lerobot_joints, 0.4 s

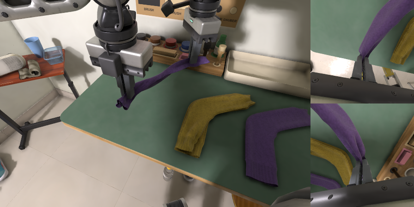R joints 116 44 -112 92 -72 87 -44, 477 -233 904, 0 0 -100, 100 -4 0, 4. L joints 103 11 -89 96 -77 92 -131, 380 -23 905, 0 1 -100, -59 -81 0, 4. Torso joints 278. Base. Head -15 48. Camera 116 -20 1149, 65 -17 -74, -26 -97 0
{"right_j1.pos": 116.2, "right_j2.pos": 44.5, "right_j3.pos": -112.0, "right_j4.pos": 92.2, "right_j5.pos": -71.8, "right_j6.pos": 86.6, "right_j7.pos": -44.1, "right_grip.pos": 4, "left_j1.pos": 103.2, "left_j2.pos": 11.2, "left_j3.pos": -89.2, "left_j4.pos": 96.2, "left_j5.pos": -76.6, "left_j6.pos": 92.4, "left_j7.pos": -130.7, "left_grip.pos": 4, "t1.pos": 278.3, "forward.pos": 0.0, "left.pos": 0.0, "turn_left.pos": 0.0, "pan.pos": -14.9, "tilt.pos": 48.1}

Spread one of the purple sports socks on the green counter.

{"right_j1.pos": 116.2, "right_j2.pos": 44.6, "right_j3.pos": -112.1, "right_j4.pos": 92.2, "right_j5.pos": -71.8, "right_j6.pos": 86.5, "right_j7.pos": -44.1, "right_grip.pos": 5, "left_j1.pos": 103.2, "left_j2.pos": 11.1, "left_j3.pos": -89.2, "left_j4.pos": 96.2, "left_j5.pos": -76.6, "left_j6.pos": 92.4, "left_j7.pos": -130.6, "left_grip.pos": 5, "t1.pos": 278.3, "forward.pos": 0.0, "left.pos": 0.0, "turn_left.pos": -2.9, "pan.pos": -15.0, "tilt.pos": 48.1}
